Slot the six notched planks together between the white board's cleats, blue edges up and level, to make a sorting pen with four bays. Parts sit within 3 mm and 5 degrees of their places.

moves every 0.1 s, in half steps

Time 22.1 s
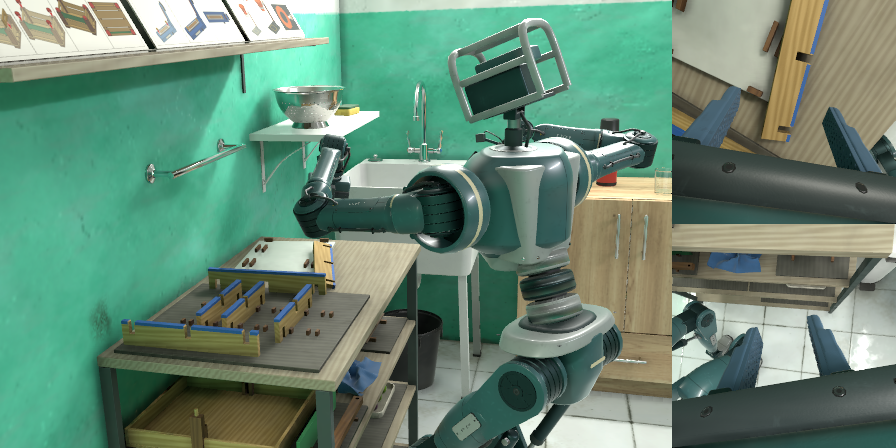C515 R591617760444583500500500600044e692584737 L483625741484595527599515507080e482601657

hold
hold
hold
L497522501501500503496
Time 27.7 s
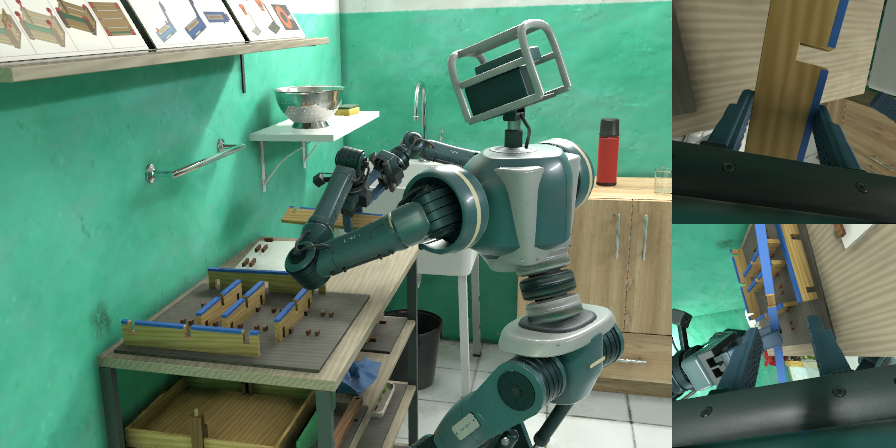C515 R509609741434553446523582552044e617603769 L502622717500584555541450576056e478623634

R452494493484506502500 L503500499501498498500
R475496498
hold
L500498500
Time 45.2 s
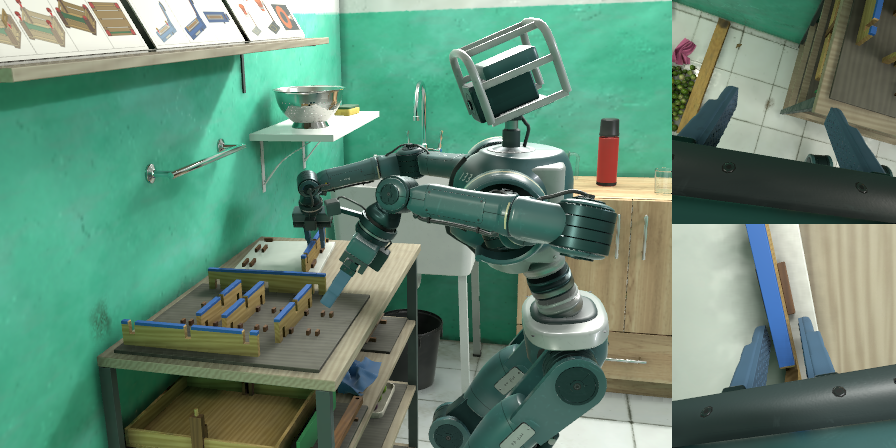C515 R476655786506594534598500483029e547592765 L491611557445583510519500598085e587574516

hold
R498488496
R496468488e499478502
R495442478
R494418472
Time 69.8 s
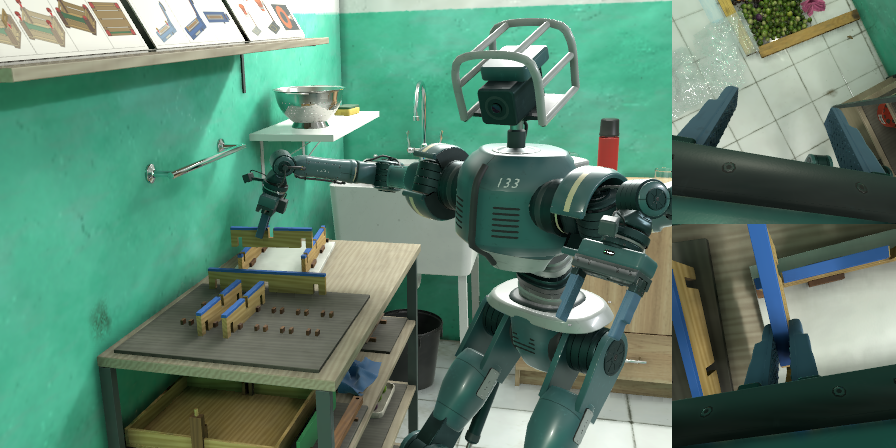C515 R439638748466594506517500599012e530601760 L590611512455583466440500580085e685574554

R502516497500498500500
R504518498
R503516499
R500516500e503508499
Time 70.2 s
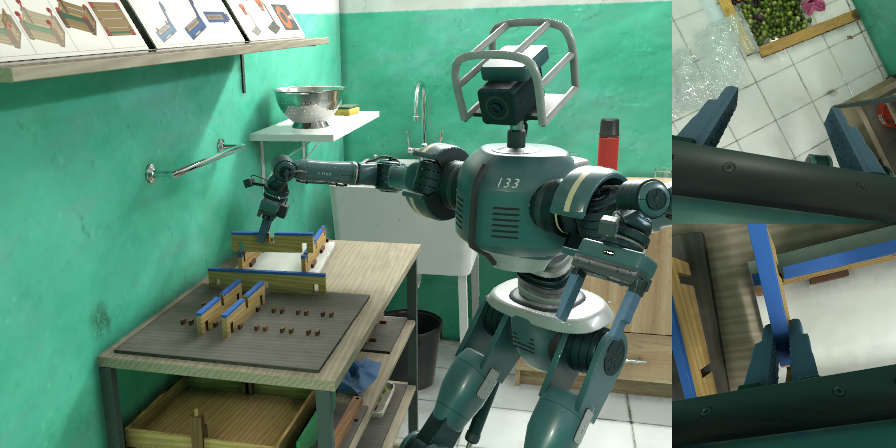C515 R439642748466594506516500599012e531601760 L590611512455583466440500580085e685574554

R500518500
R500522500
R501526498
R500528500
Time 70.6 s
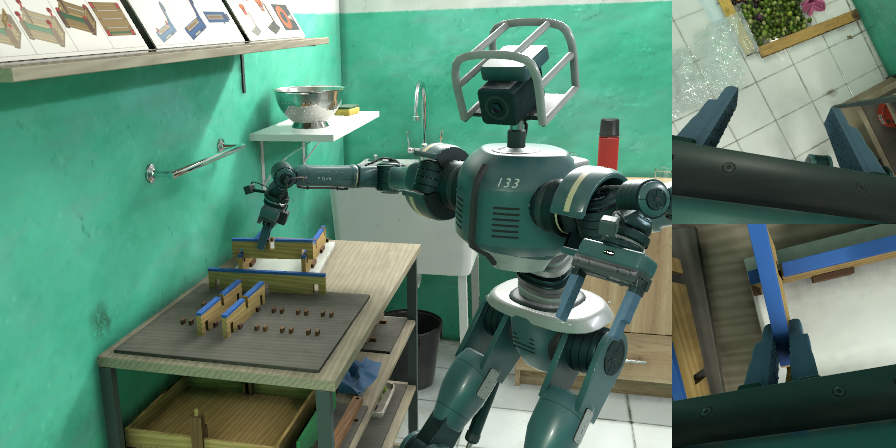C515 R439647748466594506516500599012e531602760 L590611512455583466440500580085e685574554

R502530501
R502528501
R500526500
R498528499e501510498
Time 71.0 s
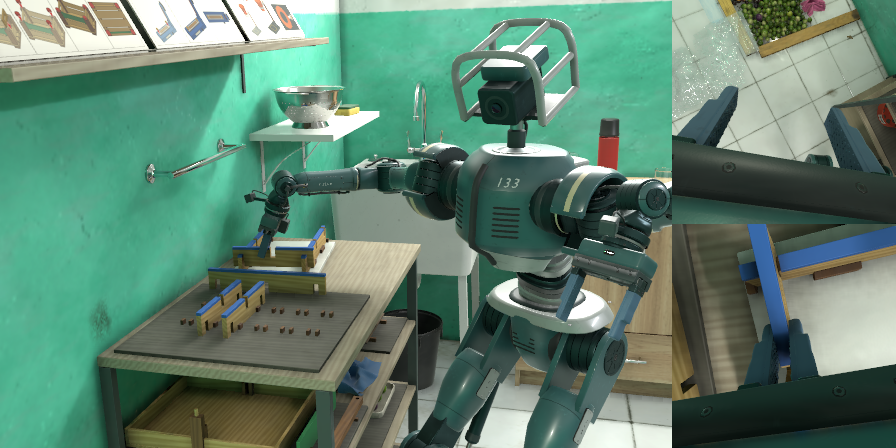C515 R439653748466594506516500599012e531602760 L590611512455583466440500580085e685574554

R500528500
R500526500
R500520500
R501510498
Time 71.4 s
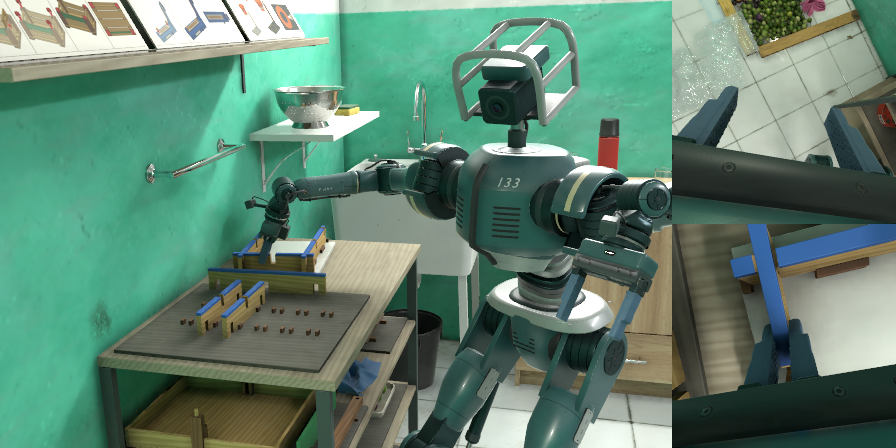C515 R439656748466594506516500599012e531603760 L590612512455583467440500580085e685574554

hold
hold
R503512499500500500517
hold
hold
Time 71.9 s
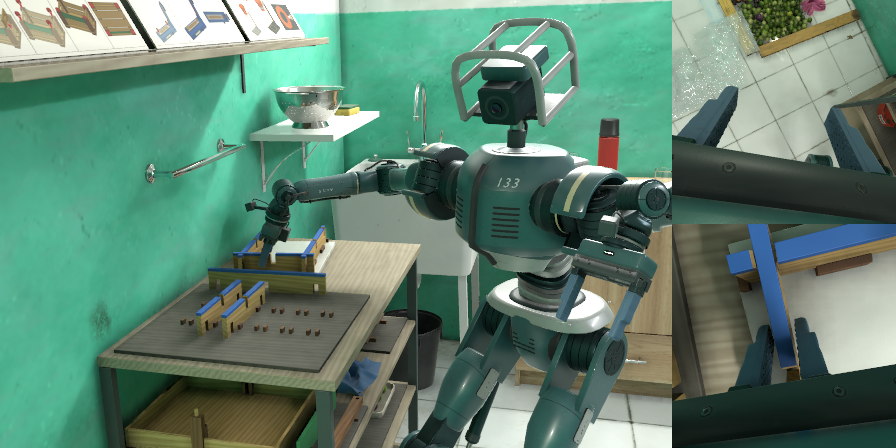C515 R440658748466594506516499599022e531603760 L590612512455583466440500580085e685574554

hold
R503486499
R508468498
R519444496
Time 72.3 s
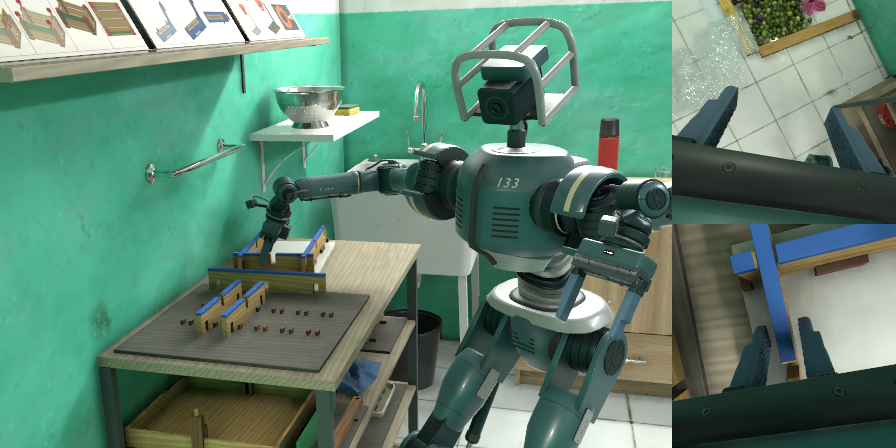C515 R440655747466594506516500599029e532603761 L590611512455583466440500580085e685574554

R526424493e518500505
R525418483500494500512e515506503
R518424469499486502500
R504446453500476504500
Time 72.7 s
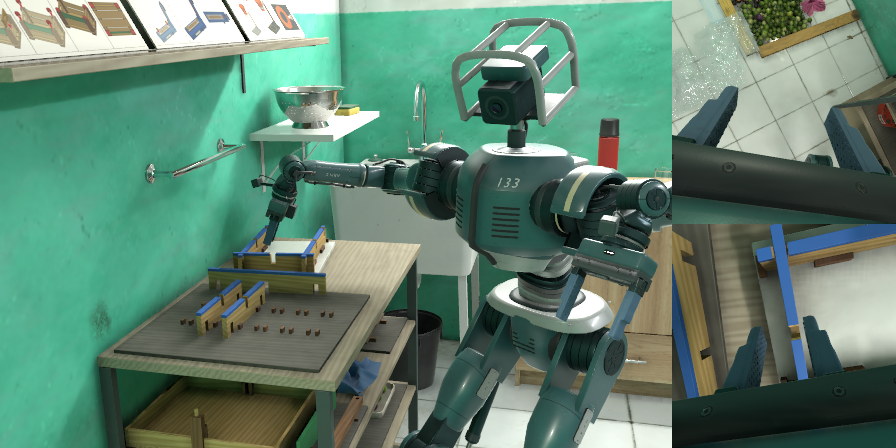C515 R445639744465594504512500599041e535603761 L590611512455583466440500580085e685574554

R487476439500468504500
R478498431498464506500
R475506429497462505500
R475506429498462506500e474500493
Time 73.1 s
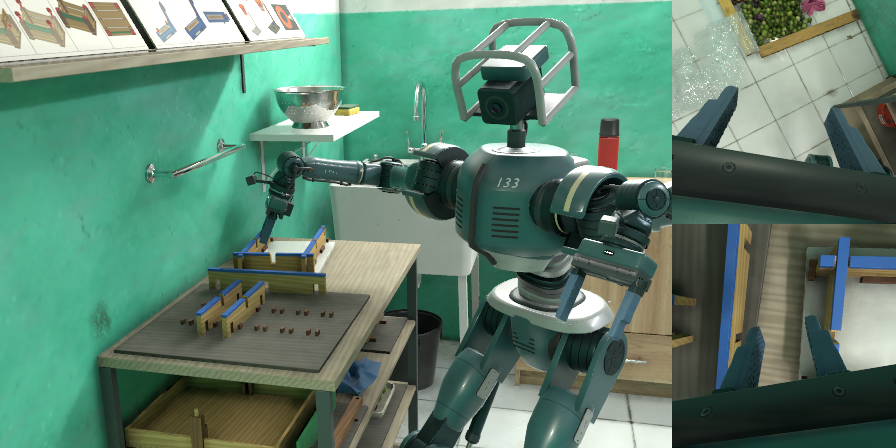C515 R442636730461592494487501599041e532601761 L590611512455583466440500580085e685574554

R476504427498462506500
R476504427498462506500
R476506427498462506500
R475504429496462507500
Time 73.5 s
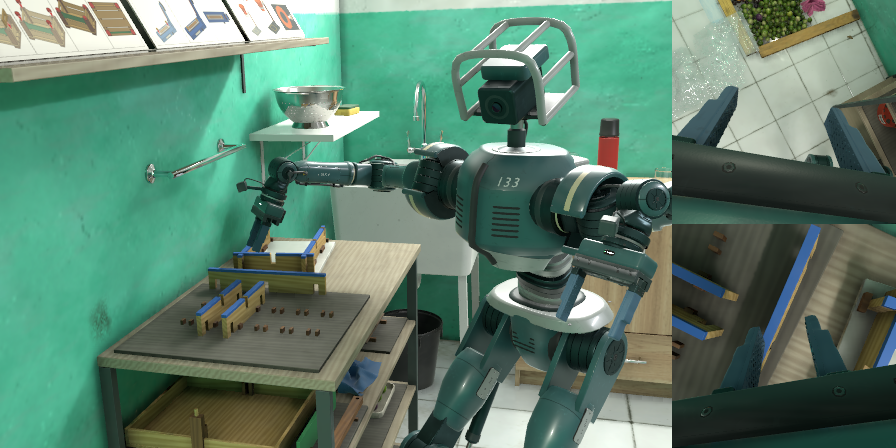C515 R437637717460590484464500593041e524599758 L590611512455583466440500580085e685573554

R477504428496462507500
R477504428496462507500
R479504429495462504500e461492482
R478504431493462503500
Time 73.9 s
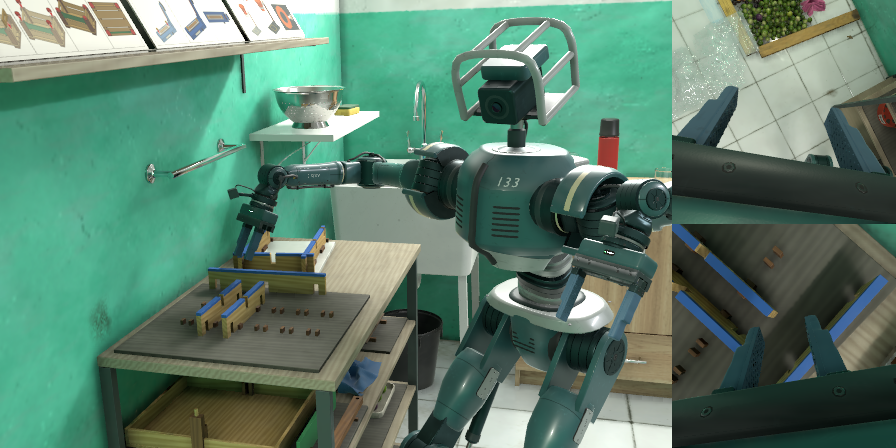C515 R432638700463588469437501578041e516597755 L590611512455583466440500580085e685573554

R478504431492462505500
R481504430495464504500
R481504430495464504500
R481504430495462504500
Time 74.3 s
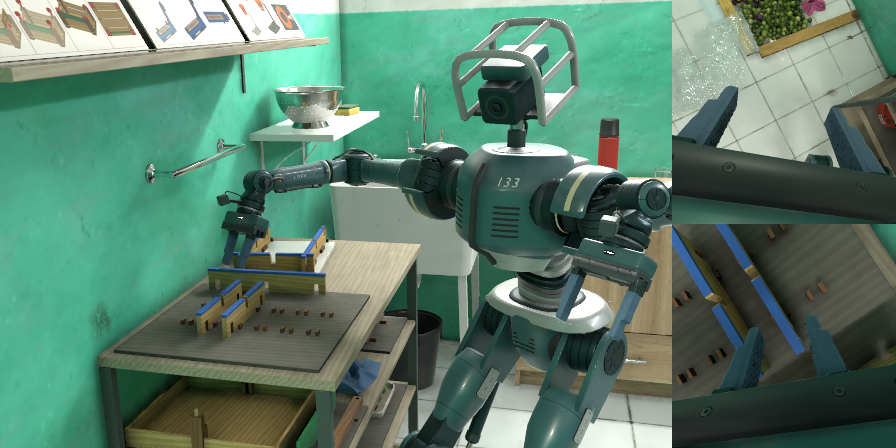C515 R427638686471585457418501558041e507592749 L590611512455583466440500580085e685573554

R480506432492462505500
R481504433492464505500
R484506440495468504500
R488510449496474502500
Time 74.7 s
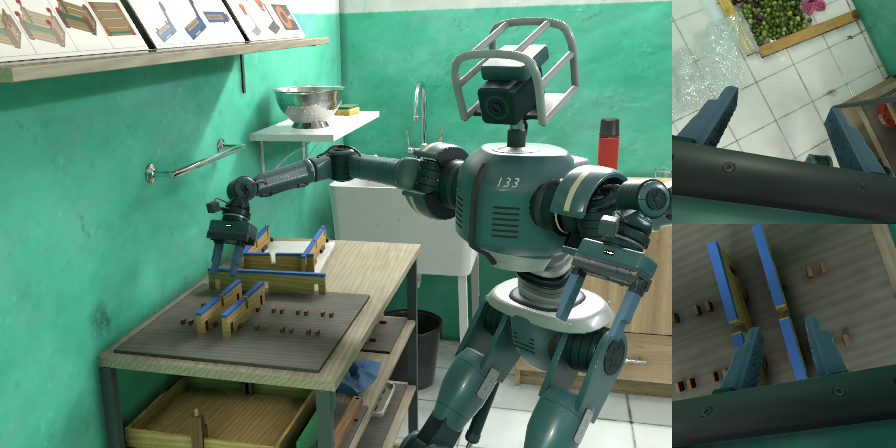C515 R423639672481583447406500535041e497587741 L590611512455583466440500580085e685573554

R491518463497486501500
R494518477499494502500
R497510491
hold
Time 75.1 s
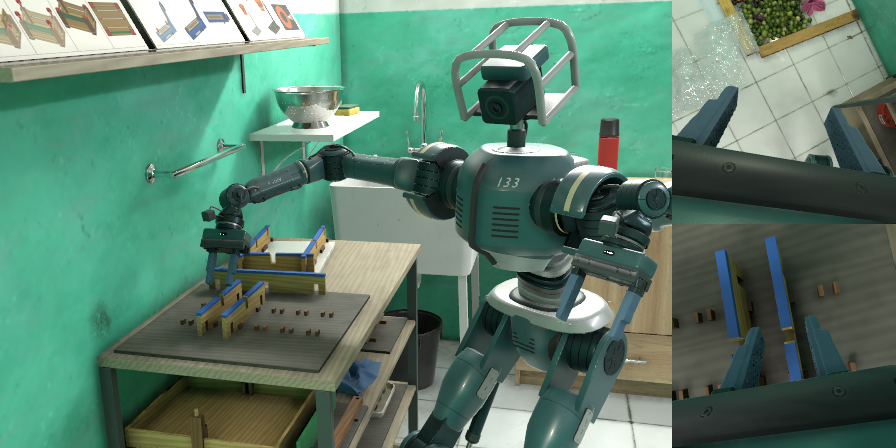C515 R422642666484582445404500528041e493586737 L590611512455583466440500580085e685573554

hold
hold
R498518489
R495536475498502499500
R493548467
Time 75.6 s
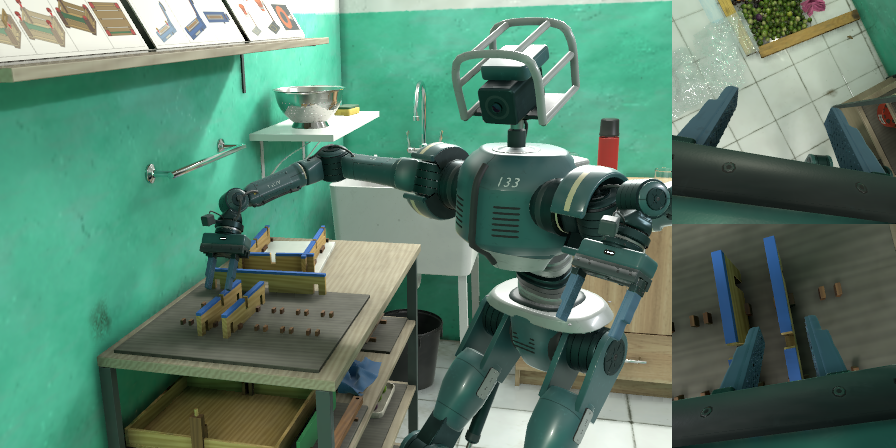C515 R421646664484582445404500528041e491586735 L590611512455583466440500580085e685573554

R492548468
R491542473
R494532480
R496518488
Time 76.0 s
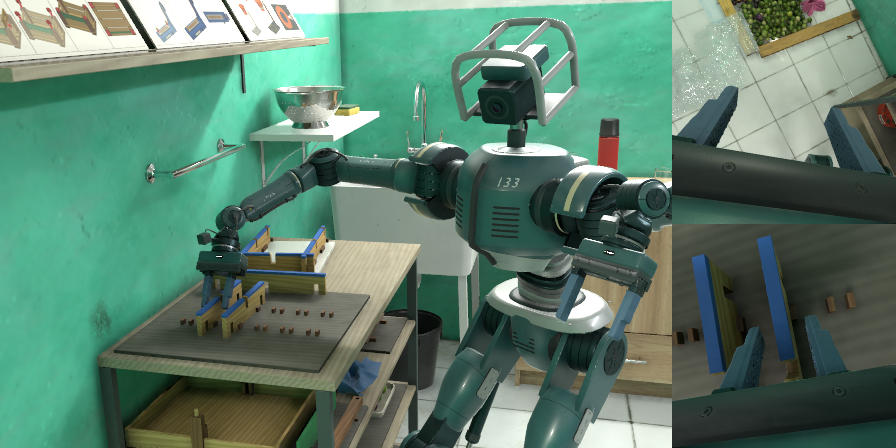C515 R419654658484582445404500529041e487587729 L590611512455583466440500580085e685573554

hold
R500500500
R502498501500500500460
hold
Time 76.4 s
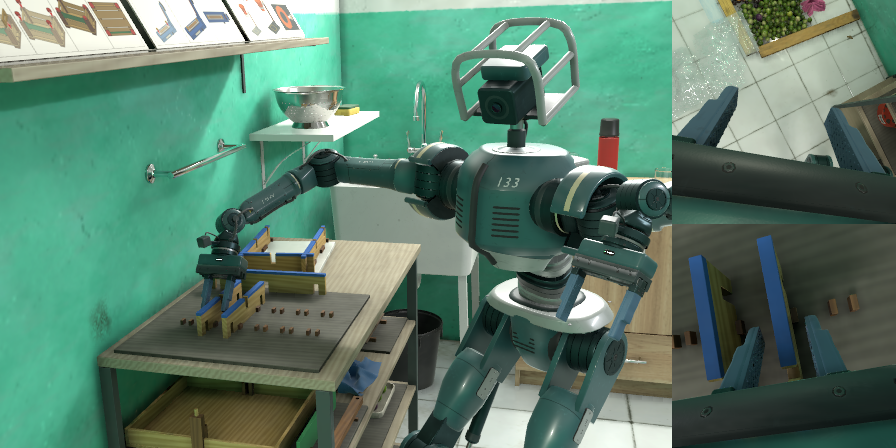C515 R419655658483582445404500529040e487588729 L590611512455583466440500580085e685573554

R500500500
hold
hold
hold
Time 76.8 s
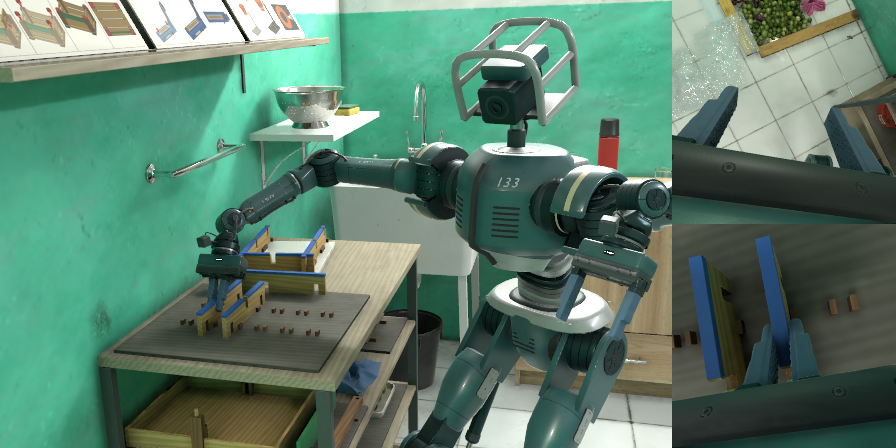C515 R419655658484582445404500529012e487588729 L590611512455583466440500580085e685573554

hold
hold
R500482500
R500460500
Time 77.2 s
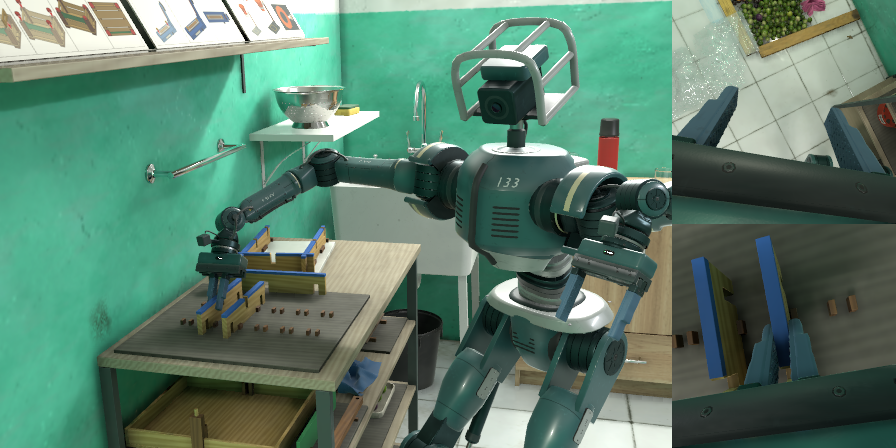C515 R419653658484582445404500529012e487587729 L590611512455583466440500580085e685573554

R498438499
R500424500e506474506
R501408506e508472510
R504402517500502500500e516482520
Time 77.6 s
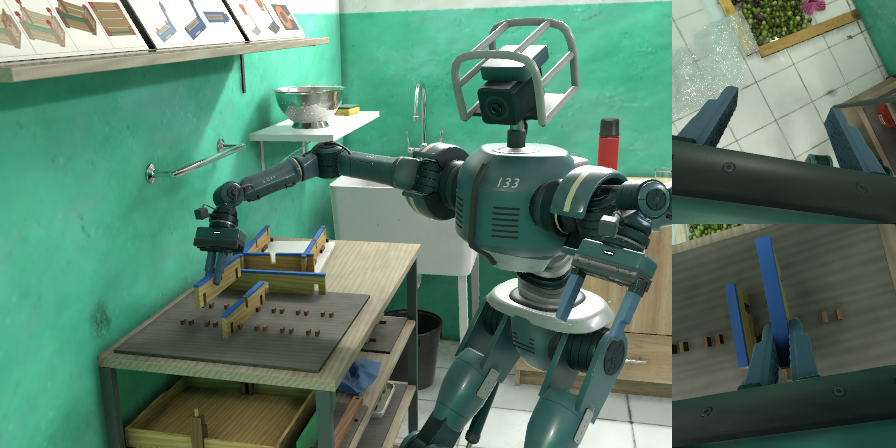C515 R420636659483582445404500529012e489583731 L590612512455583466440500580085e685574554

R513426549503512499500
R522458583502524501500
R529482602500530500500
R530494608500530500500
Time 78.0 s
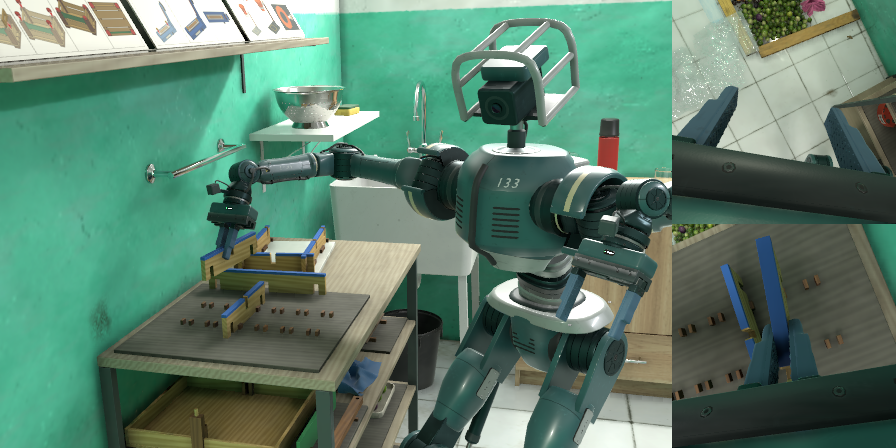C515 R425628676474582448411500545012e499587743 L590611512455583466440500580085e685574554

R529498607500530500500
R530500608500530500500
R532498609500530500500
R531498611501530498500e572548532
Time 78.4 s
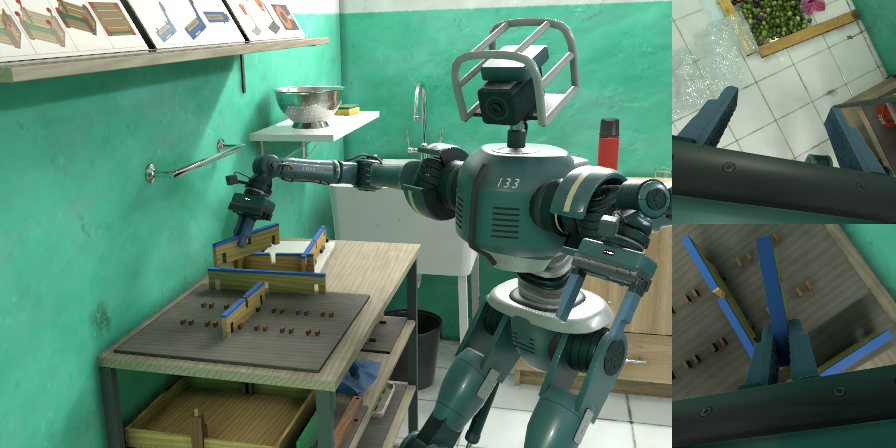C515 R431628698464581455422500563012e515598754 L590611512455583467440500580085e685574554

R529498609501530498500e567544525
R530498608502530501500e566540519
R532500609502530501500e566534516
R531498611500530500500e562530511
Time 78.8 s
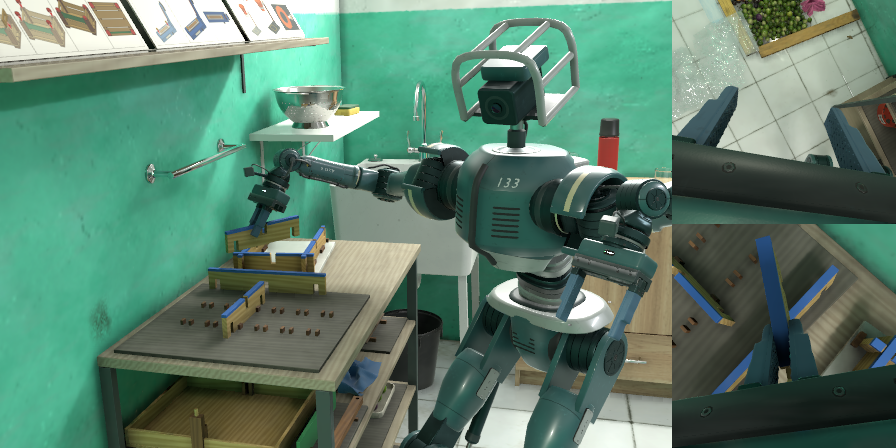C515 R438628721455582464438500578012e530607759 L590612512455583466440500580085e685574554

R531498611501528498500e557524508
R532498609503530499500e553518506
R534500610502530501500e552516505
R533498612500530500500e546512503
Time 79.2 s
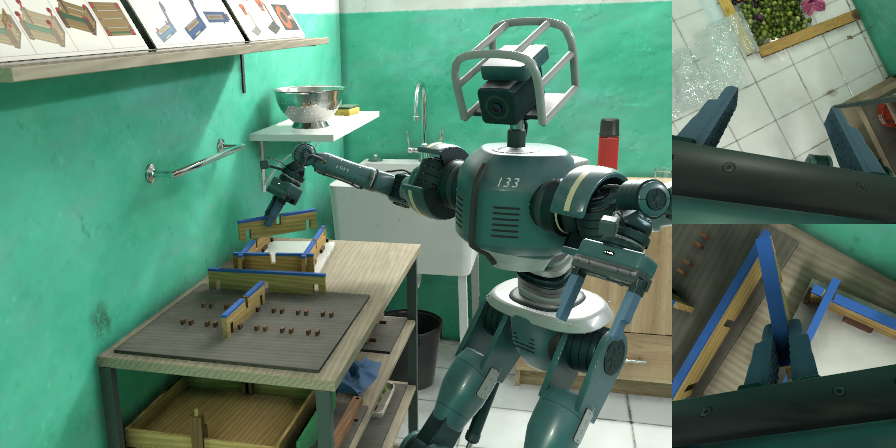C515 R445628744448582475456500590012e541611760 L590612512455583467440500580085e685573554

R531498611500530500500e541508503
R532498609501530498500e535506501
R534498610503530499500e531504501
R534498610502530501500e528500501
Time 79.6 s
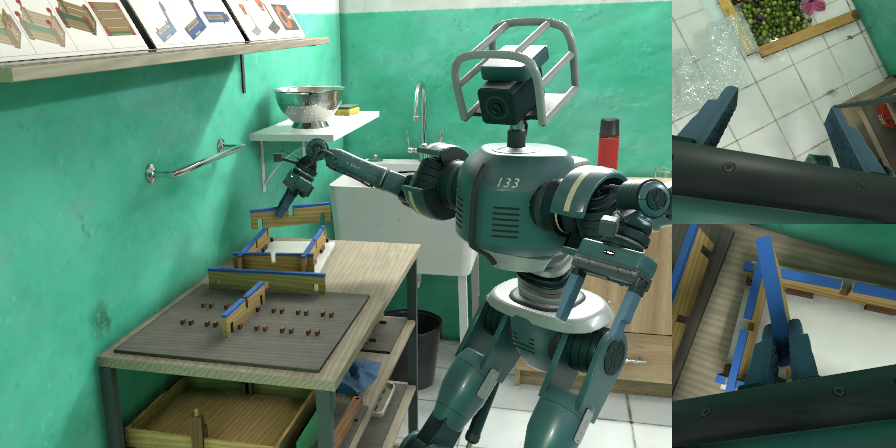C515 R451628767444582486476500597012e549613761 L590611512455583466440500580085e685574554

R534498610502530501500e523500501
R534498610500530500500
R534498610500530500500
R534498610502530501500
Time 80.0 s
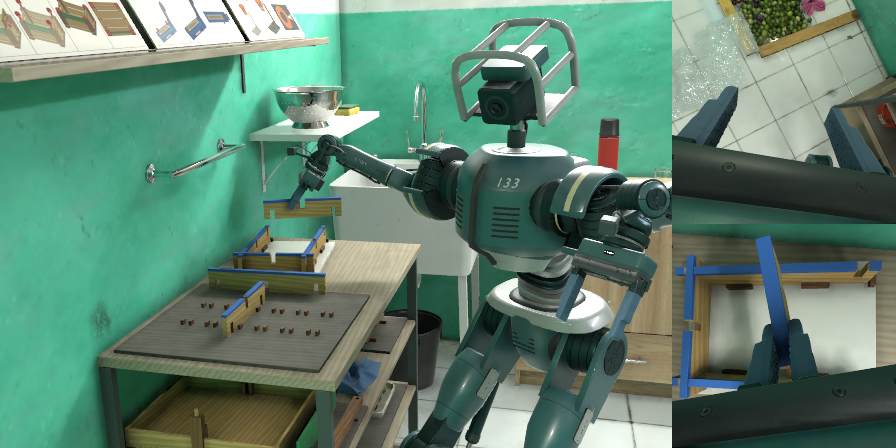C515 R458628790442582498498501600012e552612761 L590611512455583466440500580085e685574554

R534500610502532501500e502488504
R530506605503530499500e493490503
R508528579500522500500e483498501
R482548553500512500500e471504498
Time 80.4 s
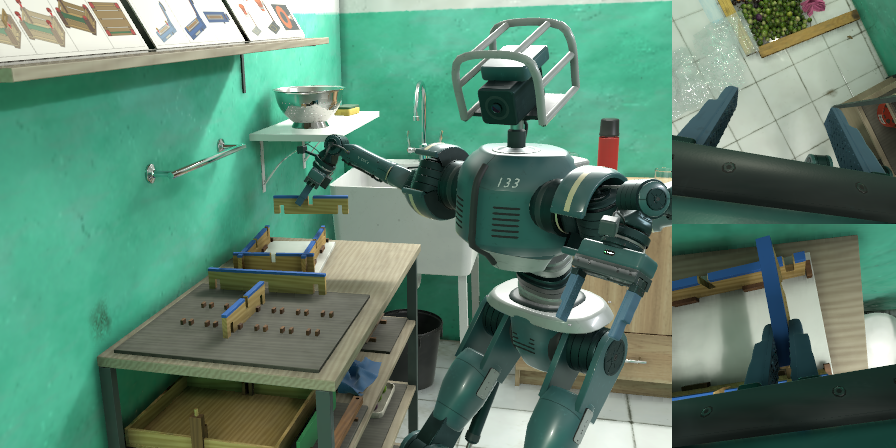C515 R462632809443582508516501599012e551610762 L590612512455583467440500580085e685574554

R455542533
R437522524
R438508515
R453504510
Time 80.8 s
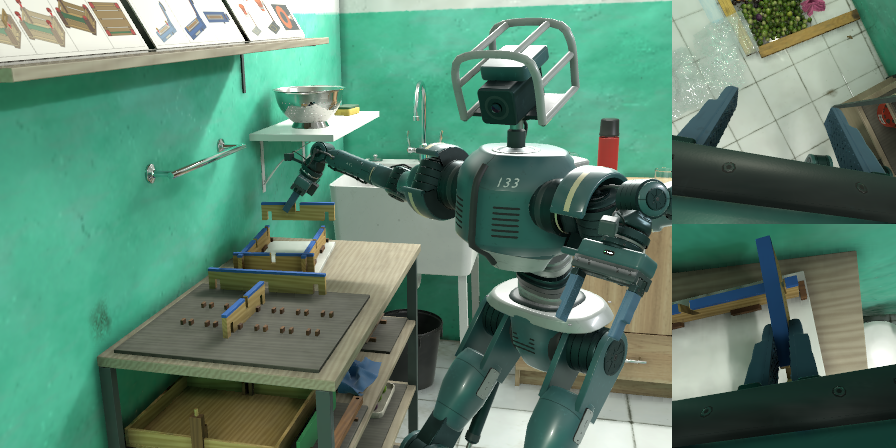C515 R451637814444582509517501599012e540607761 L590611512455583467440500580085e685574554

R473502504
hold
hold
hold
R496506500
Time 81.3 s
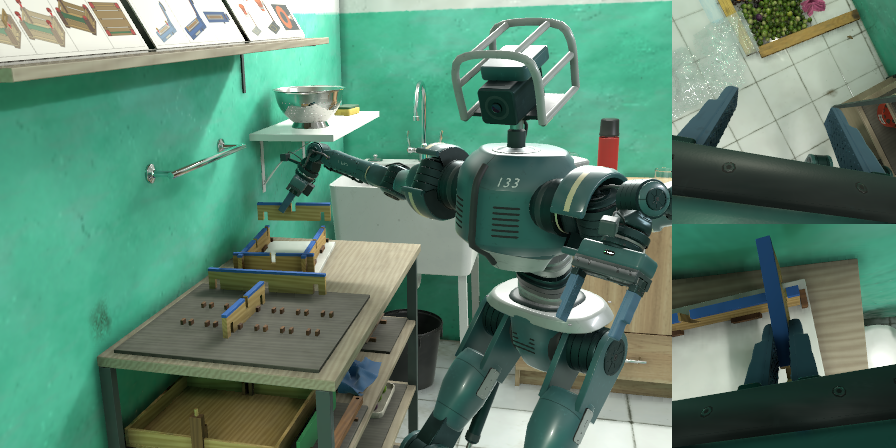C515 R449637814443582509517500599012e536606761 L590611512455583466440500580085e685574554

R493514500
R493518500
R497518501
R500518500
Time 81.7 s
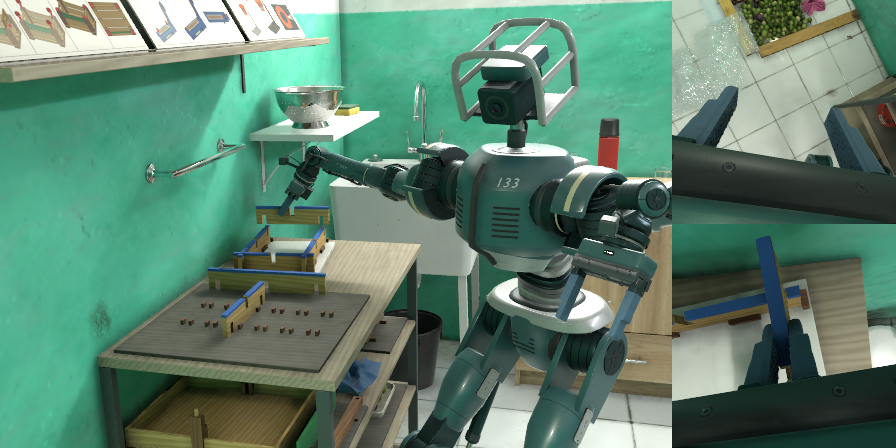C515 R448640814443582509517500599012e535606760 L590611512455583466440500580085e685574554

R501518498
R500520500
R500524500
R502528501e496518495
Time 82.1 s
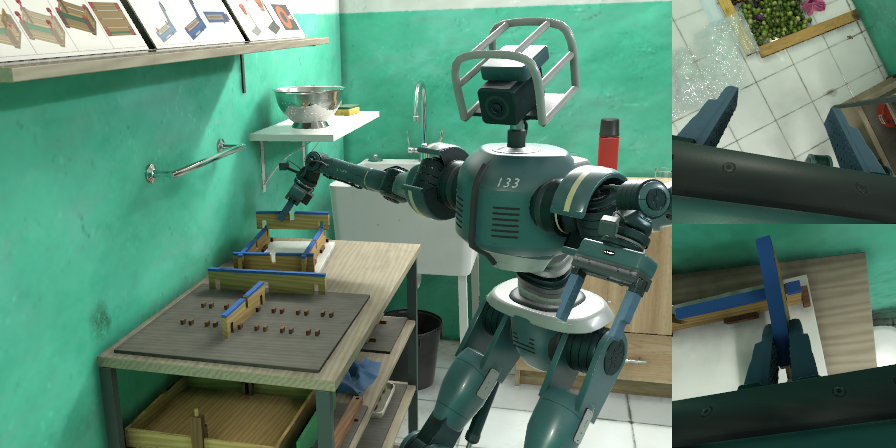C515 R448645814443582509516500599012e535608760 L590611512455583466440500580085e685574554

R502530501498500499500
R502530501
R502528501500500500500
R502528501
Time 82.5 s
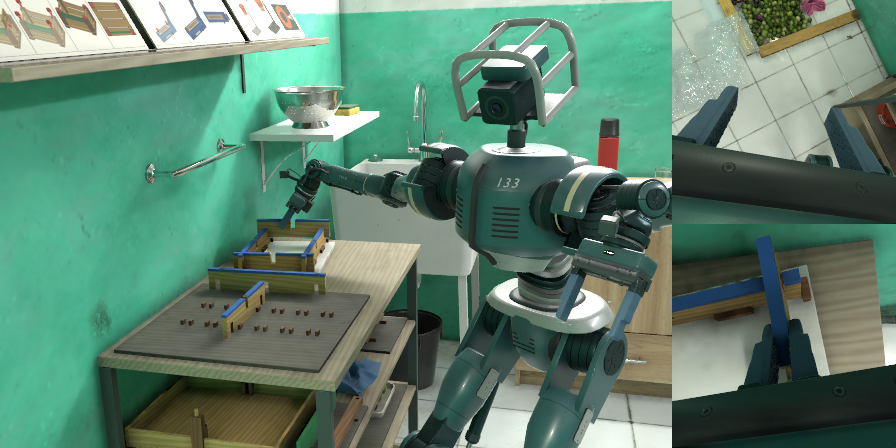C515 R448651814443582509516501599012e535611759 L590611512455583466440500580085e685574554

R500528500
R500524500
R500520500
R500512500
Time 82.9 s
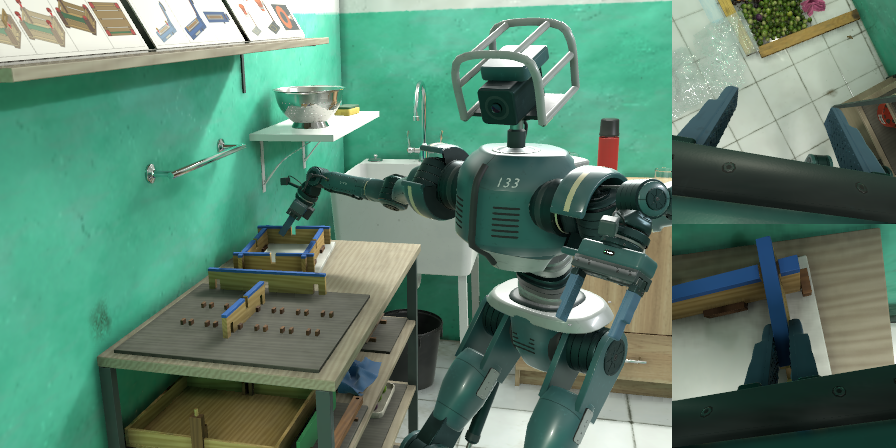C515 R448656814443582509516501599012e535613758 L590611512455583466440500580085e685574554

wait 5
R500502500
hold
hold
R500504500
R500508500
hold
hold
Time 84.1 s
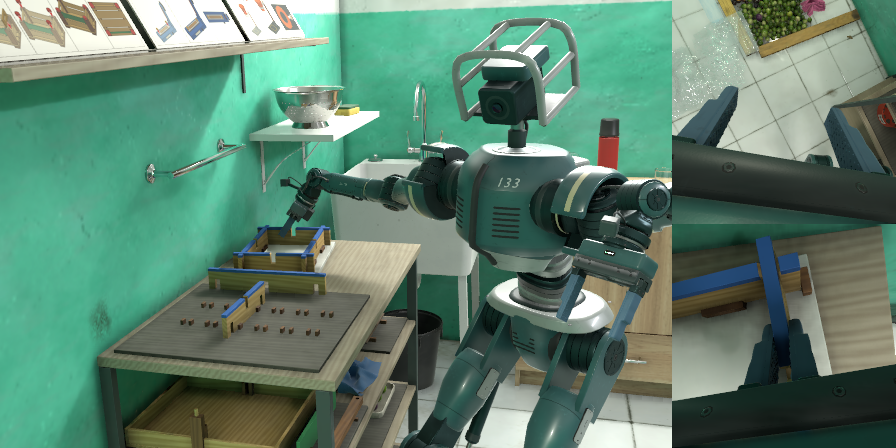C515 R448657814443582509516501599012e534613758 L590612512455583467440500580085e685574554

hold
R501508503500500500517
hold
hold
R499500497
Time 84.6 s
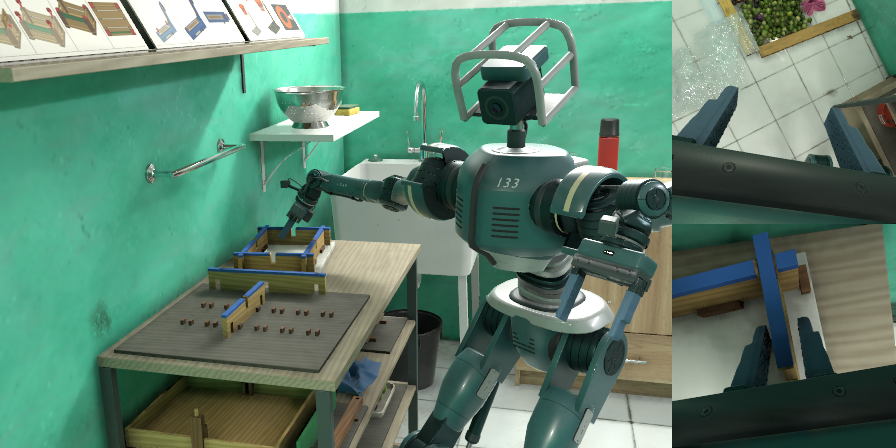C515 R448658815443582509516501599029e534613758 L590611512455583466440500580085e685574554

hold
R500500500
R506490499
R518472498
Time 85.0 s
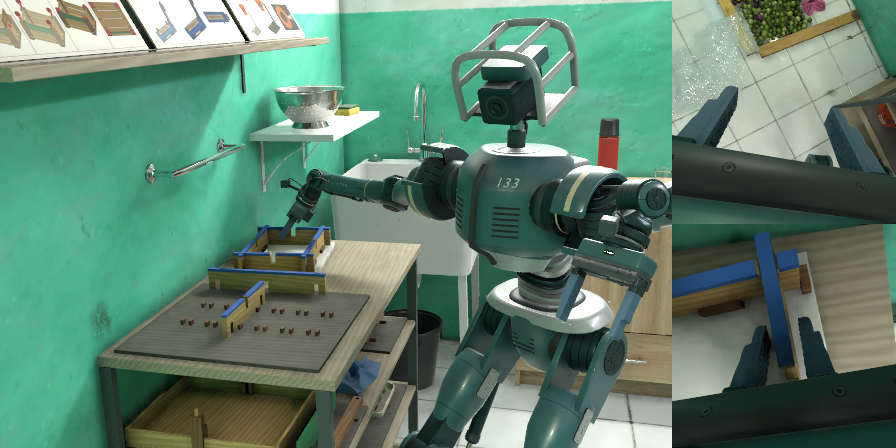C515 R448658814443582509516501599029e535613758 L590611512455583466440500580085e685574554

R535450494
R548432488e557496511
R546426470498496499512e558498506
R535434442499486497500
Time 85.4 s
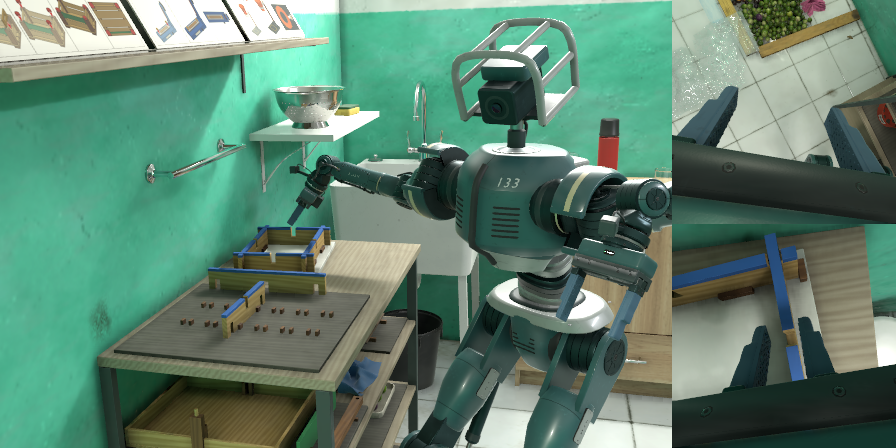C515 R457645811443582508516501599031e546613761 L590611512455583466440500580085e685574554

R518454414500476496500
R498480396500472496500
R483496386499470494500e512512496
R479504382499468494500e502512497
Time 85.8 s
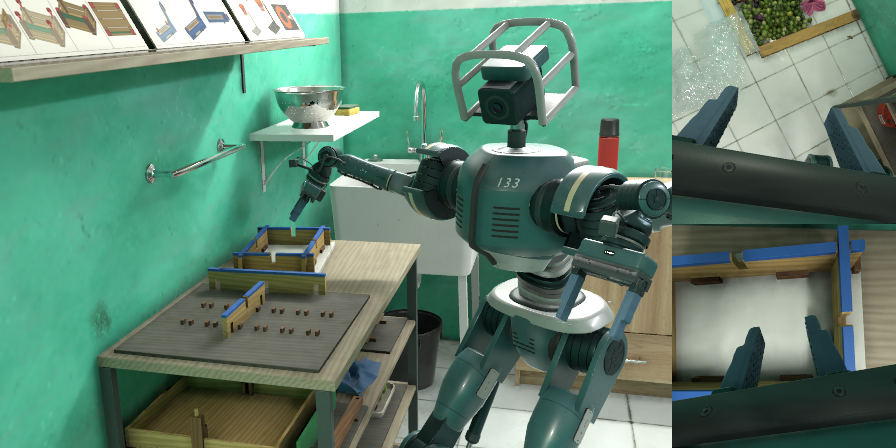C515 R458638792445584499498499600041e553613761 L590611512455583466440500580085e685574554

R477504380499466494500e495510497
R479504382499466494500e491504499
R479502382499468494500e484502499
R481502383499468494500e478498500
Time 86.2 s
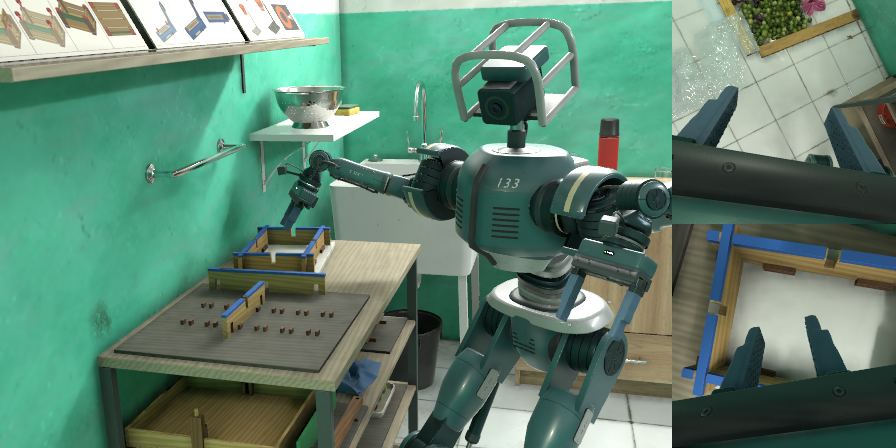C515 R454639767450585487475499597041e552614760 L590611512455583466440500580085e685574554

R480502384500468496500e473494501
R480502384502468494500e468492501
R481502385502470494500e460490500
R481500385499470494500e455486499
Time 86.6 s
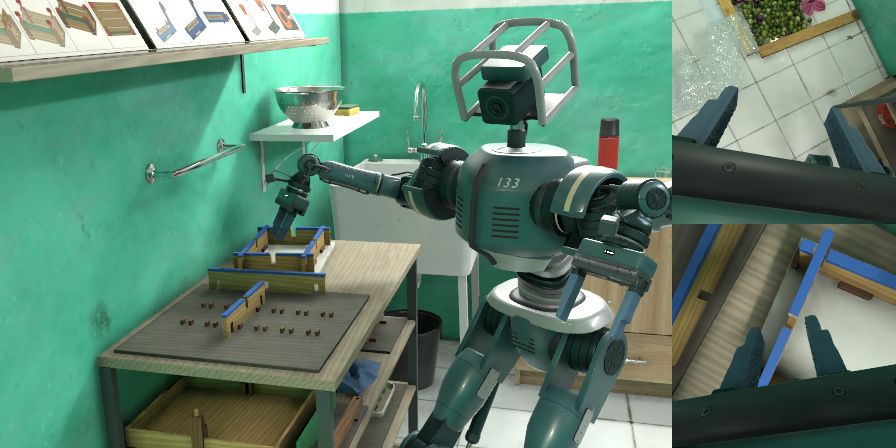C515 R450639743457588478454499589041e545613760 L590611512455583466440500580085e685574554

R481502385500468496500e449484498
R481500385502468497500e446480496
R483500386502468497500e438474493
R483500386502468497500e433468490
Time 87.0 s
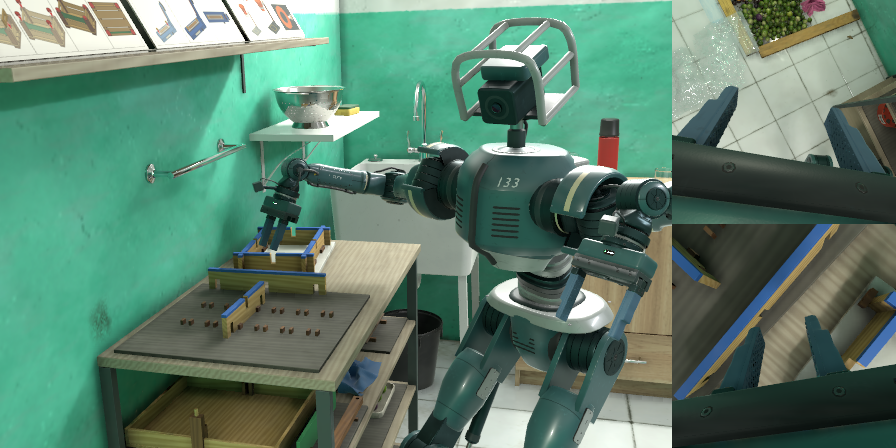C515 R446638720465589471435500576041e534608760 L590611512455583466440500580085e685574554

R482502388504466498500e430466486
R482502388504466498500e425462480
R482502388502468497500
R485500388502468497500
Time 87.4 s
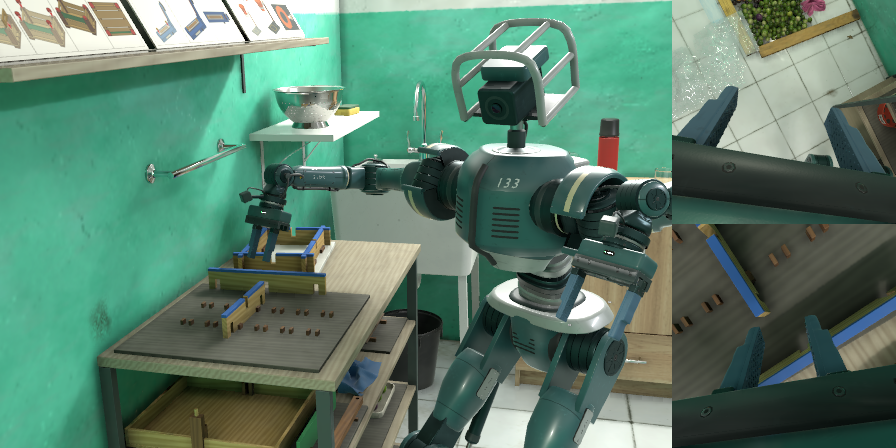C515 R442639696475591467419499558041e518600755 L590612512455583466440500580085e685574554

R485500388502468497500
R484502389502468497500
R483502394504470498500
R483502401504472498500
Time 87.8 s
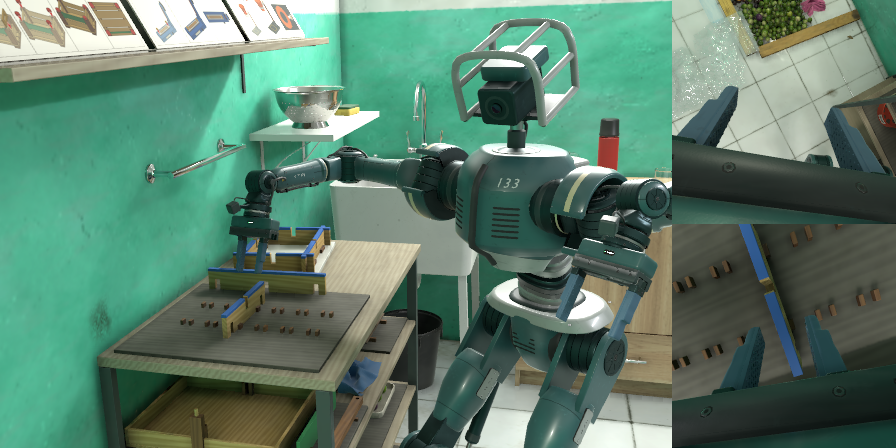C515 R438639673485592465408500538041e501589745 L590611512455583466440500580085e685574554

R487508420501478498500
R492518447501488498500e465474458
R494520472500496500500
hold
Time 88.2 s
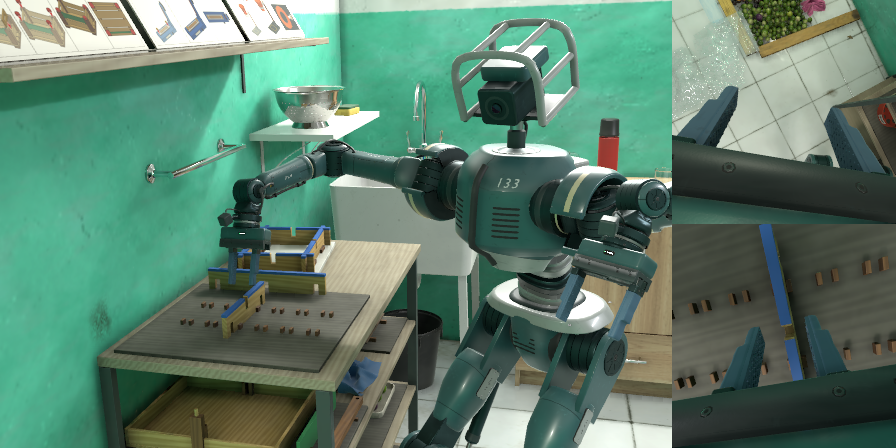C515 R436641661489593465404500528041e492583735 L590611512455583466440500580085e685574554

hold
hold
R500500500
R500512496
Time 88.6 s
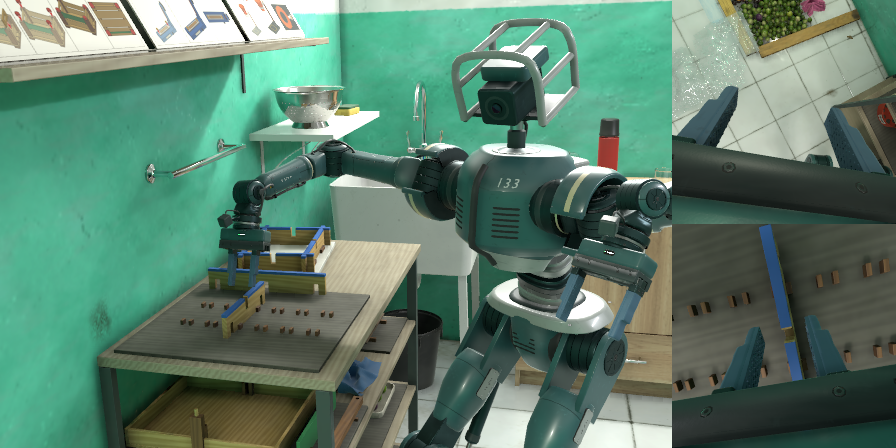C515 R436642661489593464404500529041e492583735 L590611512455583466440500580085e685574554

R498530489
R495548482
R494554480
R496552481
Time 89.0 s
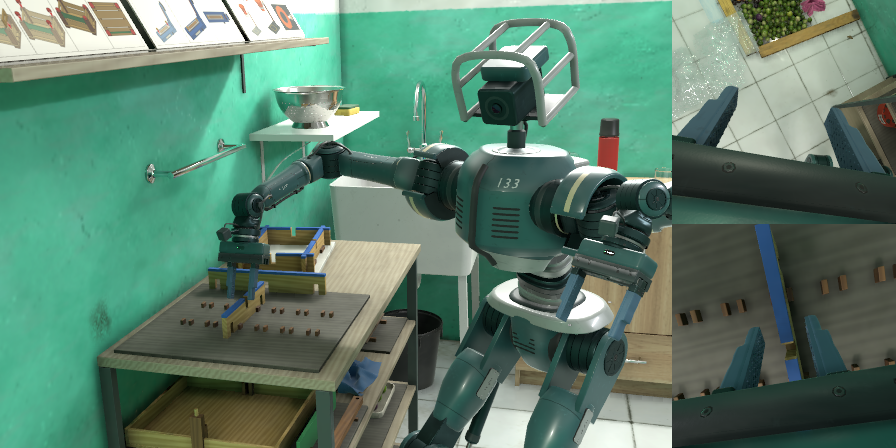C515 R435650657489593465404500529041e489583732 L590611512455583466440500580085e685574554

R496542483
R498528489
hold
hold
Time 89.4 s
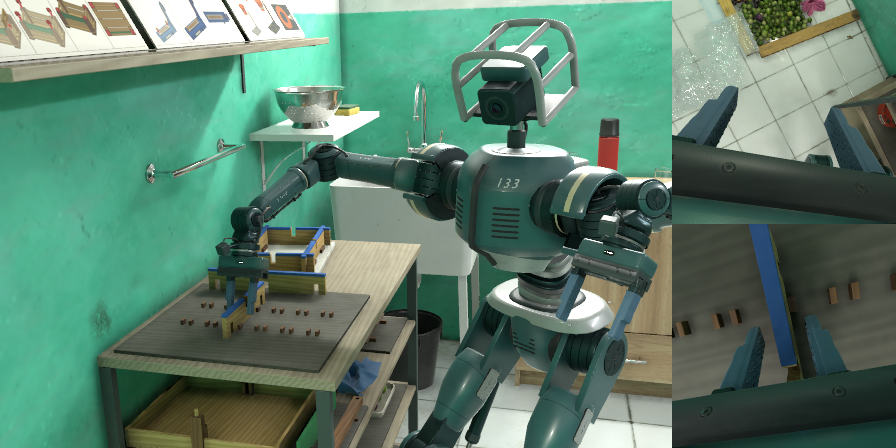C515 R435656655489593465404500529041e487584729 L590611512455583466440500580085e685574554

hold
R500500500500498500460
hold
hold
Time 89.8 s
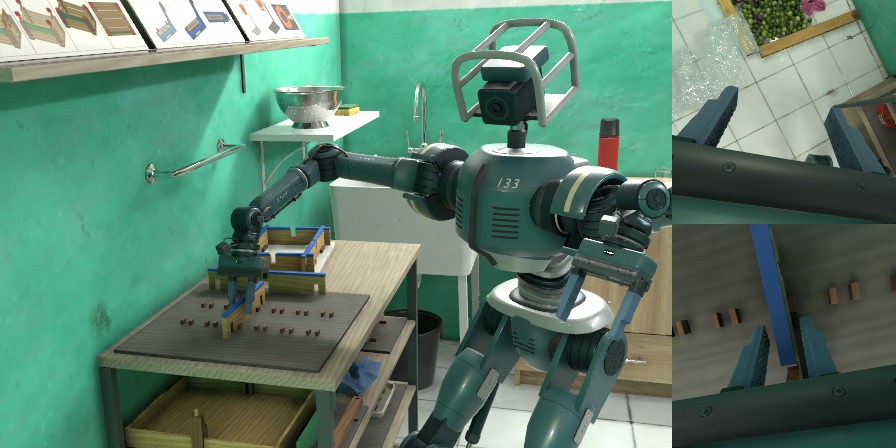C515 R435656655489593464404500528026e487584729 L590611512455583466440500580085e685574554

hold
hold
hold
hold
hold
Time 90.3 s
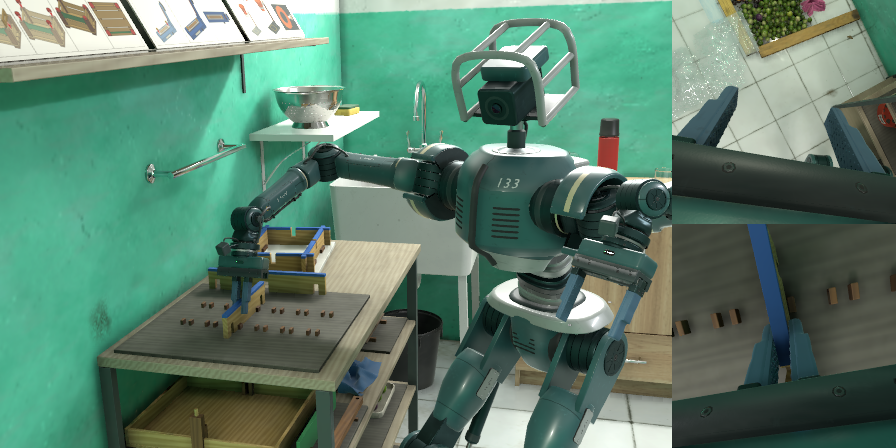C515 R435656655489593464404500528012e487584729 L590611512455583466440500580085e685574554

R500482500
R500462500
R500438500
R500424500
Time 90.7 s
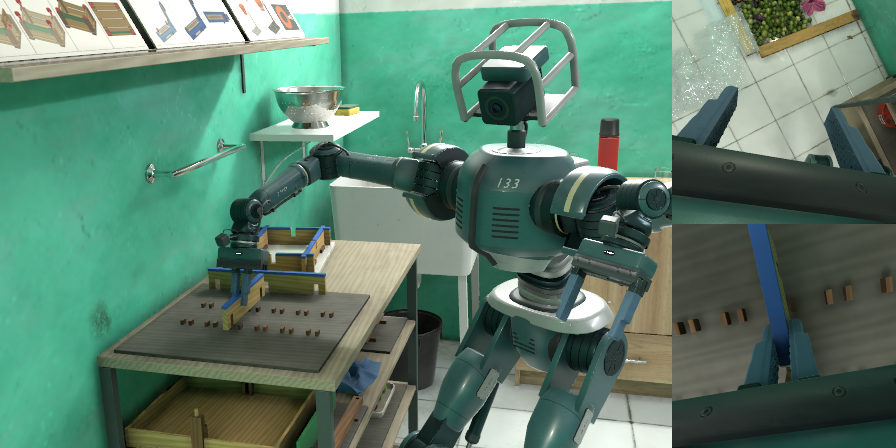C515 R435649655489593464404500528012e488583730 L590611512455583466440500580085e685574554

R498408506500502500500
R501404517500504500500
R506428549500516500500
R512462581500530500500
